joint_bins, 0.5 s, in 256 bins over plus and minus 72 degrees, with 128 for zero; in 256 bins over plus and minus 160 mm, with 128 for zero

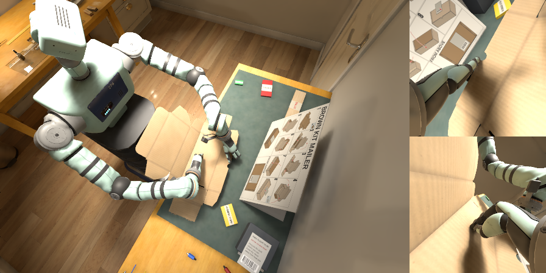R joints 50 18 -21 72 117 -100 -38, 508 -19 865, -6 34 -94, -17 92 35, 0, tips 10 42 101, 17 39 104, 4 44 104. L joints 66 28 -45 76 71 -94 64, 607 79 874, -17 4 -98, -96 21 17, 0, tips 54 -81 67, 20 -71 89, 4 -71 93. Torso joints 234. Base. Camera 715 -225 1734, -25 34 -91, 89 46 -7

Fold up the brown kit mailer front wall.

128 128 128 128 128 128 128 0 128 128 128 128 128 128 128 128 128 114 139 128 168 107 128 149 0 128 128 128 127 130 127 128 128 128 128 128 128 128
